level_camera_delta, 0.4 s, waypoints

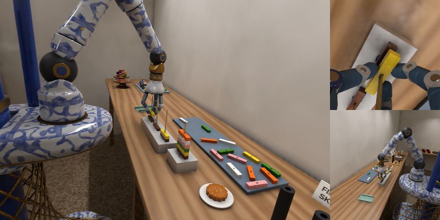R -37 298 884, -4 100 -3, 94 5 33, 19, tips 0 -19 146, 14 9 146, -14 9 146. Base. Camera 383, 2 31 95, 100 -7 0

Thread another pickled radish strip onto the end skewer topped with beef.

R500507499500500500485t500504499i498498499m501498499 B500500500
